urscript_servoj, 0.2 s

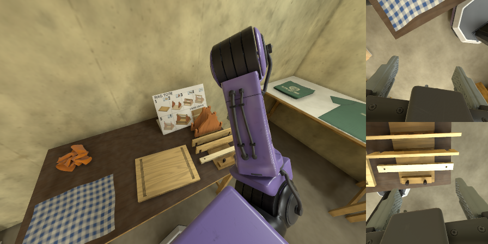R joints 143 4 -63 102 55 -72 -49, 332 -587 295, -1 0 -100, -14 -99 0, 94. L joints 106 102 92 131 -31 -134 30, 330 400 299, 0 0 -100, -77 -64 0, 94. Torso joints 825. Base. Head -38 44. Camera 115 -50 725, 57 -44 -69, -61 -79 0
servoj([2.5028, 0.0713, -1.1078, 1.7860, 0.9600, -1.2627, -0.8623]) # right
rq_move(0) # right
servoj([1.8496, 1.7878, 1.6129, 2.2936, -0.5412, -2.3389, 0.5201]) # left
rq_move(0) # left
set_torso([0.825])
set_base([0.000, 0.000, 0.0000])
set_head([-0.6613, 0.7680])

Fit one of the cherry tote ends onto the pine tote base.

servoj([2.3953, 0.0961, -1.0040, 1.5960, 1.0027, -1.3094, -0.6259]) # right
servoj([1.8491, 1.7862, 1.6123, 2.2923, -0.5416, -2.3388, 0.5204]) # left
